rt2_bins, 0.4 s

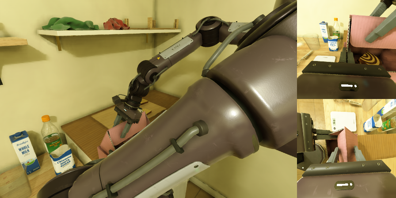R 553 134 1067, 18 42 -89, 98 3 22, 47. L 518 194 1013, 98 1 -21, 0 -100 -2, 2. Base. Camera 72 444 1472, 64 -65 -41, -71 -70 0

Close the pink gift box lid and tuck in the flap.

0 128 128 128 128 128 128 148 128 128 128 128 128 128 208 128 128 128
